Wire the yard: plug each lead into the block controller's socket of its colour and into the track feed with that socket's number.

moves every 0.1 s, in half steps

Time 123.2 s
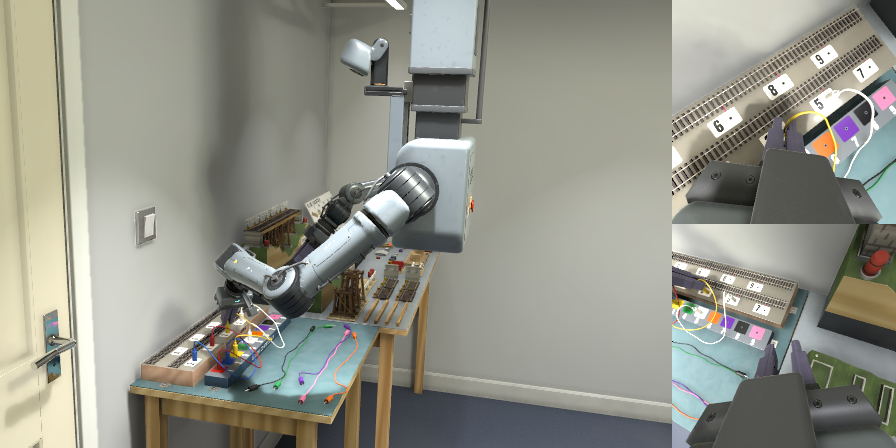C512 R471639766438576483474500597023e583565802 L424666694473584547586500551008e477611594

hold
hold
L508524491495500496495
L504506495498500497500
L503500498499500498500
hold
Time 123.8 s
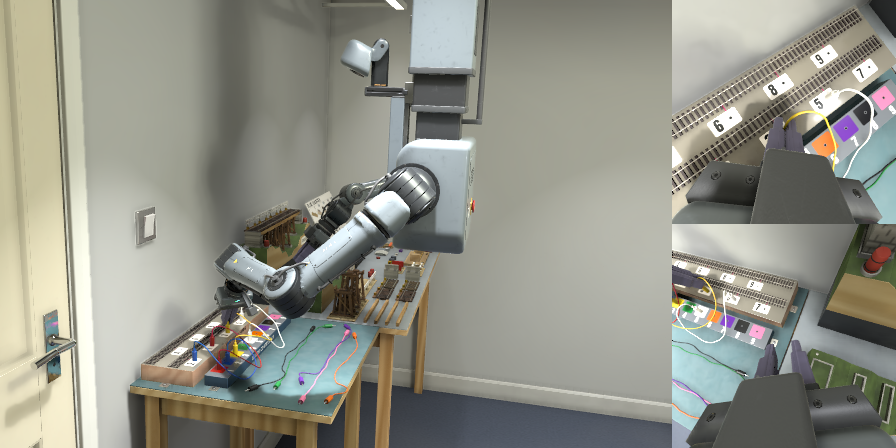C512 R472639766438576483474500597023e583566802 L424666694473584547586499551005e477611594

hold
hold
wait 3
L503508498499500498500
L504512495
L503506498
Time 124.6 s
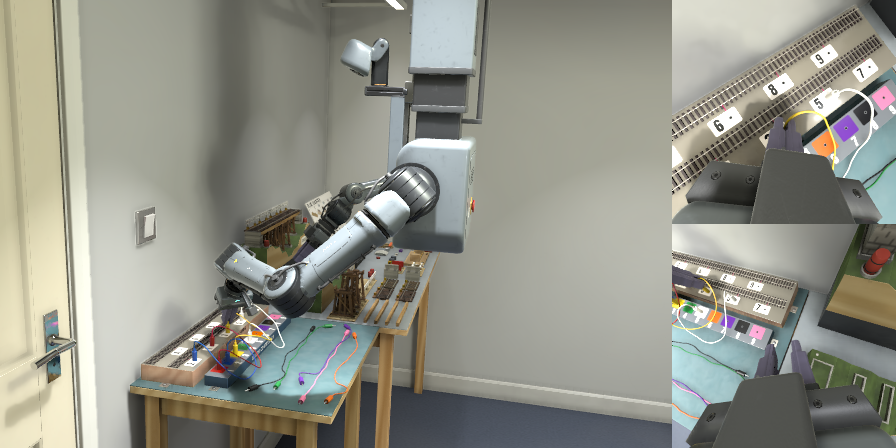C512 R471639766438576483474500597023e583565802 L424666694473584547586499551005e477611594

L502500499
L502498499500500500500
hold
hold
L500500500
hold
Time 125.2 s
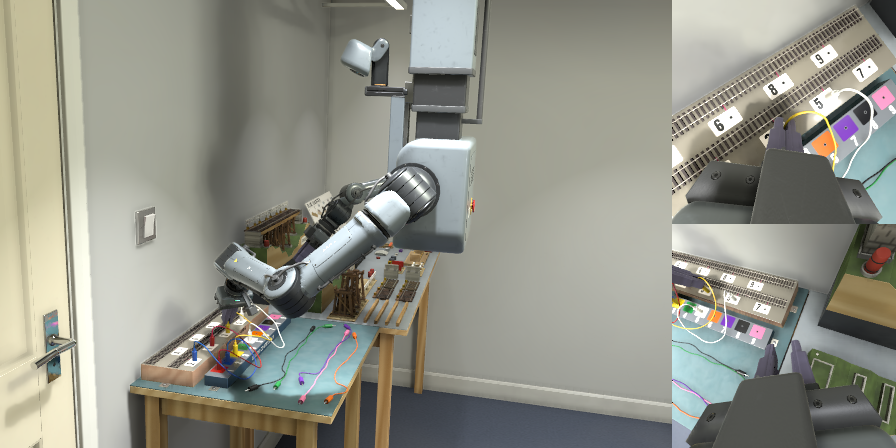C512 R472639766438576483474500597023e583566802 L424666694473584546586499551004e477611594

hold
R499500496503496500500 L500502500500500500518
R499500486507492502500 L500504500
R497500465515484507500
R495502442524472509500
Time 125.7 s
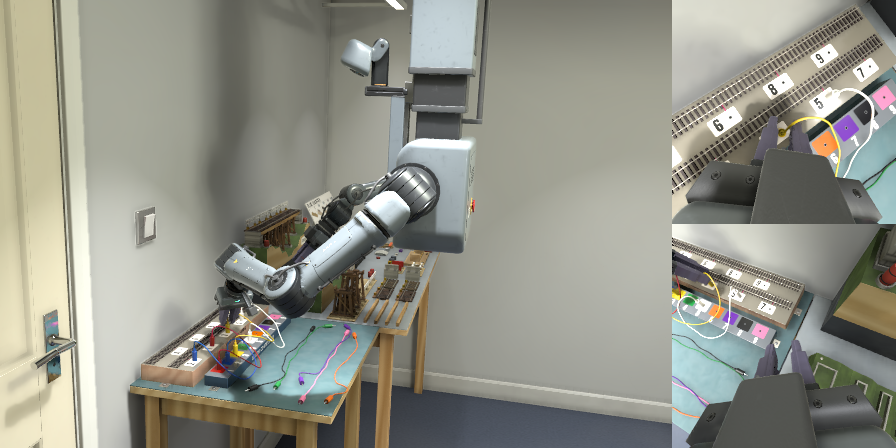C512 R471639760437576483465491593023e582567802 L425666694473584546586499551022e477611594

R492500414535460514500
R490498396543452518500
R489500387550448520500
R488500385553448521500e446572480
R489498384554446520500 L502494496
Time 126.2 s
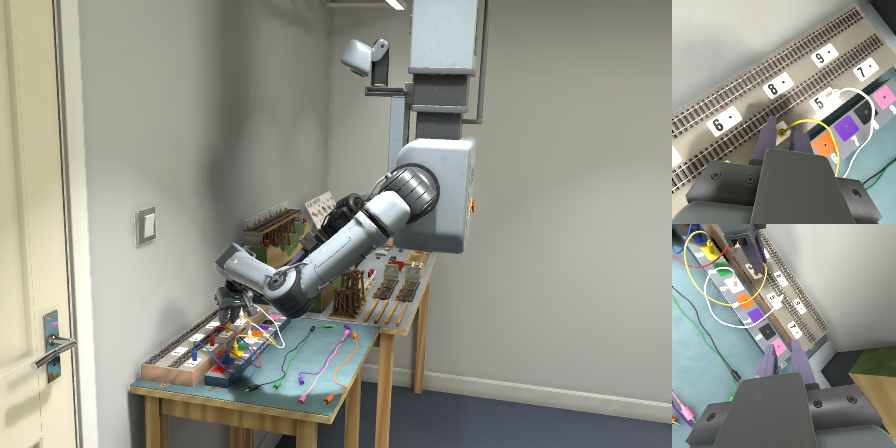C512 R469639731431571485434447554023e572584798 L425666694473584546586499551022e477611594

R489496384556446519500 L504484492
R491500383556442519500 L510466483
R490500381557438520500 L513448473
R488498382558436522500 L516432468
R490498381557434523500 L516424464
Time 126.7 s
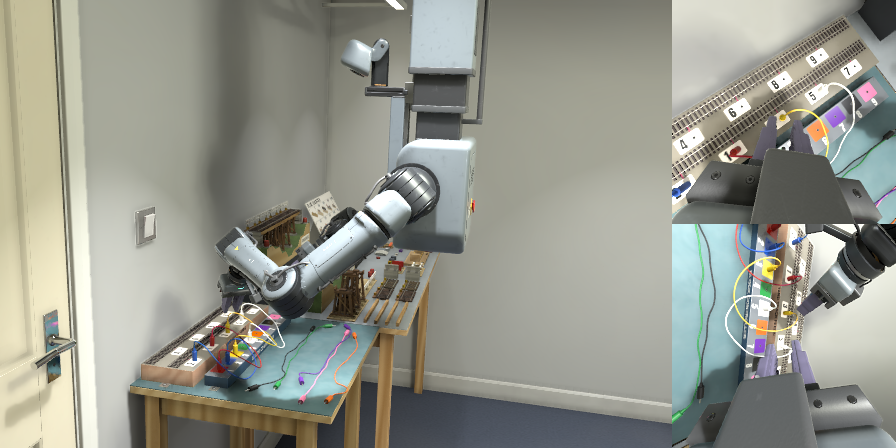C512 R466638698427565480438424479023e554603786 L428653688473584547586500551022e476610589

R490502381556432526500e428522459 L510430453500498500500e486474463
R491508383557430527500e417504462 L505442439501494502500e483462440
R492520384556428529500 L501456417503492500500e494460415
R491536387553428531500 L499470401504492502500e509458394
R493558386552426534500 L500484386504490502500e530466381
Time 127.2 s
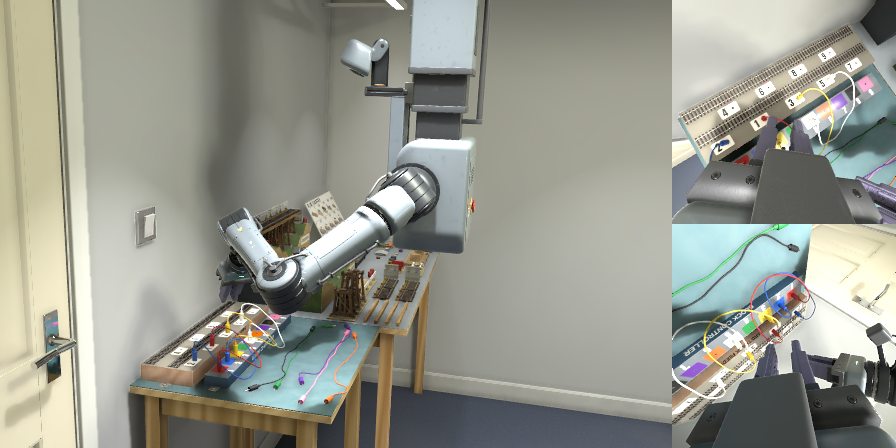C512 R464645666428559463495444418023e532605774 L429640666468582547582500557022e475600570

R494576380553424538500 L500492376507488502500e552472378
R495586382550424540500 L500498371505490504500e568474380
R496586386548428542500 L498500370505490504500e577466386
R496574406540440538500 L498500370505488504500e583448390
R498558427527454530500 L500500368505488504500
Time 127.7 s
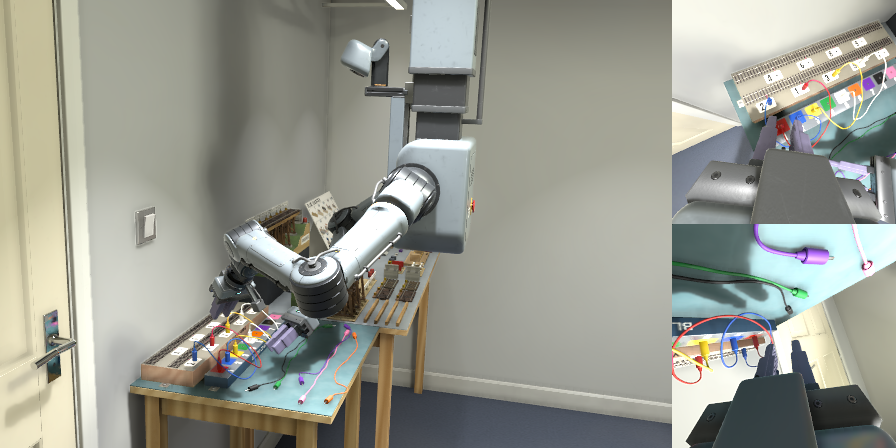C512 R463666636437554444562492422023e512604752 L430639630460579546575500566022e494590537

R499542458516472518500 L500500378505488504500
R501530482508486507500 L498500390504490505500
R501518494 L497498415504492505500
R499512498 L497498442
R500508500500500500500 L500500470
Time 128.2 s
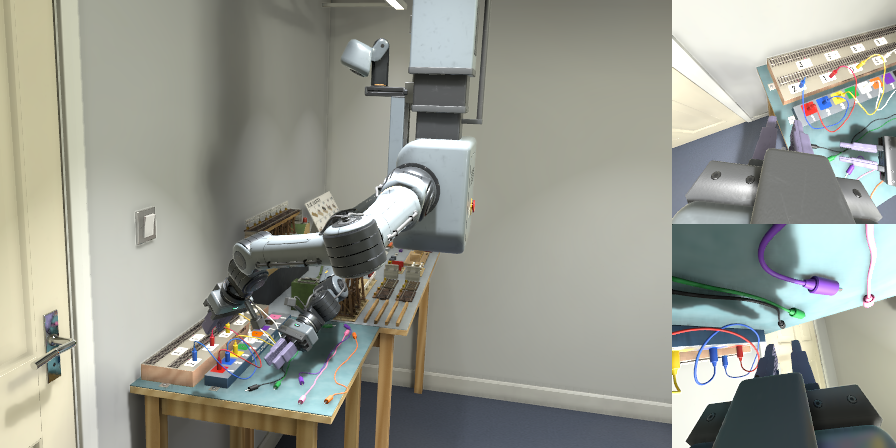C512 R463672632439553441570500428023e509605746 L430639606454576546571500571022e510567521

L499502488500498500500
hold
L500502500
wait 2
R496500498
R490502493
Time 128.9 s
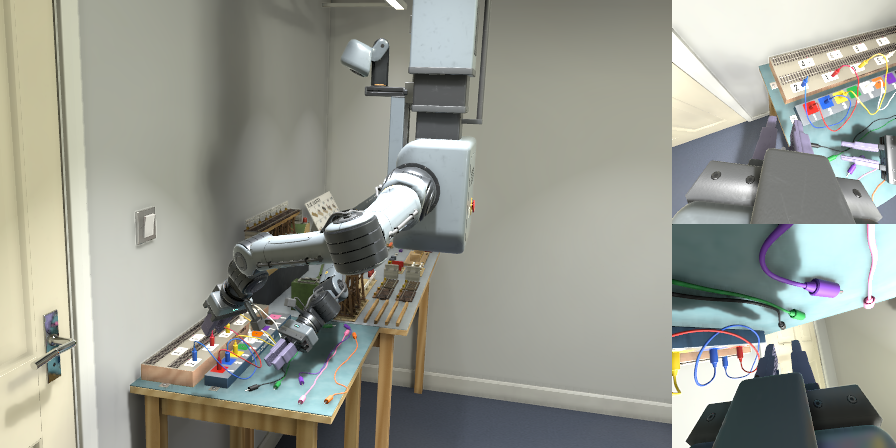C512 R463672632439553441570500428023e509605745 L430639606454576545570500571022e510565521

R477508479500498500500
R467516469
R462526466500498500500
R464534467500498500500
R475534476500498500500
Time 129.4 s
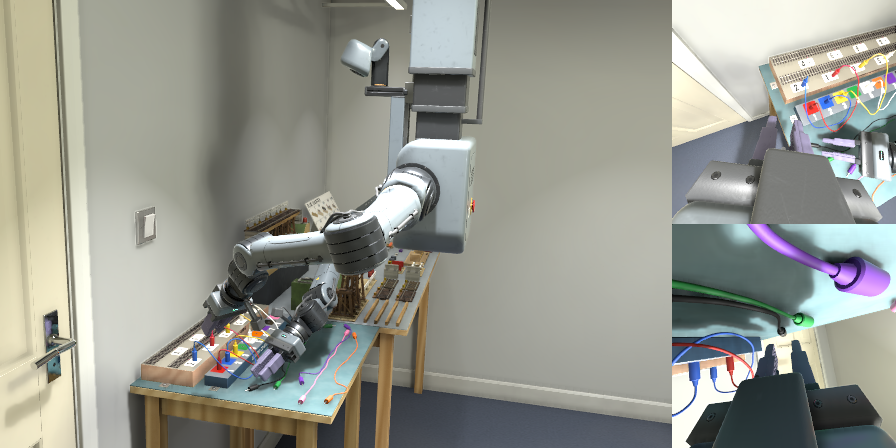C512 R454678624440553440571500430023e508608735 L430639606454576545570500571022e510565521

R488530487
R495520496
R498510501
hold
hold
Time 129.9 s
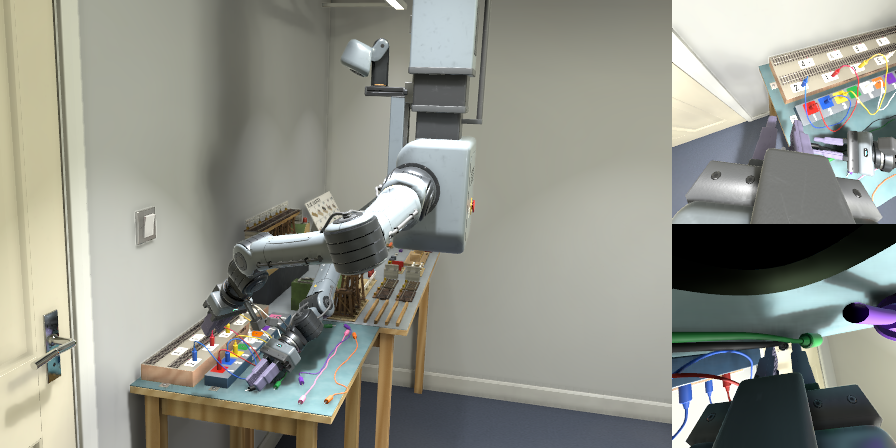C512 R452682623440553439571500430023e508609731 L430639606454576545570500571022e510565521

R501504502502500499478
hold
hold
R501502502500500500500
hold
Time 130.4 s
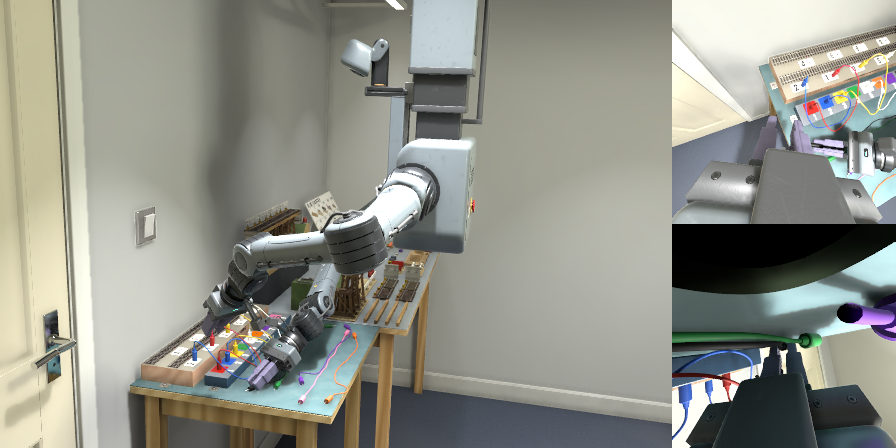C512 R453682623440553439571500430011e508609731 L430639606454576545570500571022e510565521

R500504500
hold
hold
R500498500
R500490500
R498466501499500498500
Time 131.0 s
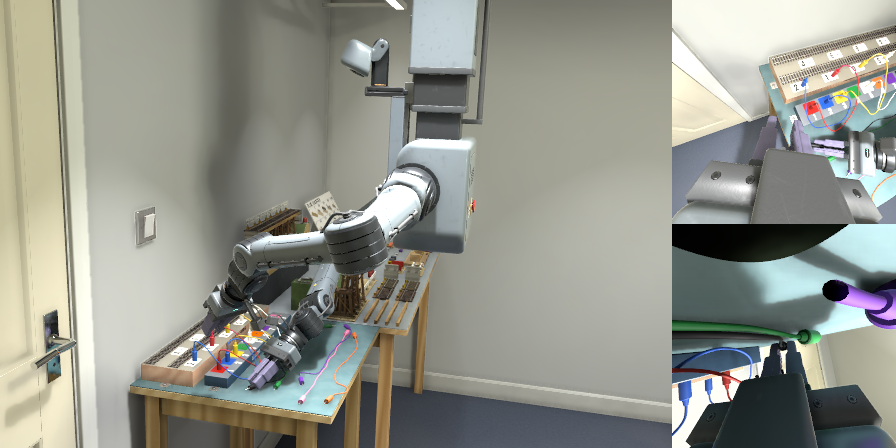C512 R453681623441553439571500430011e508609732 L430639606454576545570500571022e510565521

R496442505496502495500
R490418520491510487500
R484402536484518475500
R474402559472528459500
R466414575463536446500
